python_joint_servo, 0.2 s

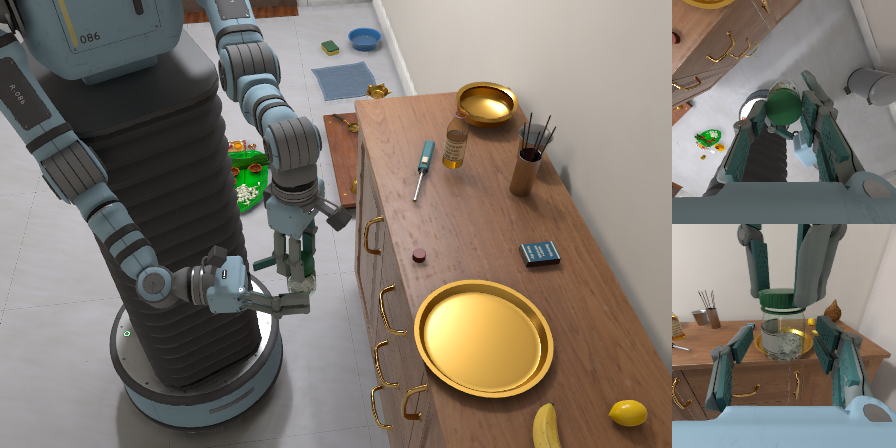R joints 35 -12 34 96 -54 64, 549 93 207, 48 88 0, 88 -48 0, 76. L joints 69 -13 37 -5 -106 -140, 549 95 267, 0 0 -100, 49 -87 0, 43. Torso joints 465. Camera 1111 -182 1022, -58 35 -74, 52 85 0
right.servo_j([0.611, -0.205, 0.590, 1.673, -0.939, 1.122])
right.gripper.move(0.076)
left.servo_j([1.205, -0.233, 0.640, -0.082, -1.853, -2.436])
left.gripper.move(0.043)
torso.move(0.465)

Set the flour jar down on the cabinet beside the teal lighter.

right.servo_j([0.596, -0.200, 0.618, 1.662, -0.944, 1.142])
left.servo_j([1.205, -0.234, 0.642, -0.083, -1.854, -2.435])
left.gripper.move(0.034)
